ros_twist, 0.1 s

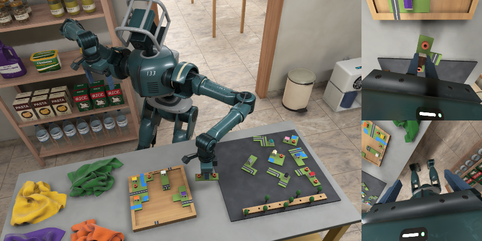R 350 -42 405, 0 0 -100, 0 -100 0, 110. L 387 489 102, -1 1 -100, -88 -48 1, 17. Base. Camera 1008 798 1090, -60 -40 -69, -49 87 -8

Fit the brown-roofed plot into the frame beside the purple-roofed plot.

right_twist: {linear: {x: 0.000, y: 0.000, z: 0.000}, angular: {x: 0.00, y: 0.00, z: 0.00}}
right_gripper: {position: 0.110}
left_twist: {linear: {x: 0.223, y: -0.065, z: 0.005}, angular: {x: 0.05, y: -0.03, z: 0.28}}
left_gripper: {position: 0.000}
cmd_vel: {linear: {x: 0.000, y: 0.000}, angular: {z: 0.00}}
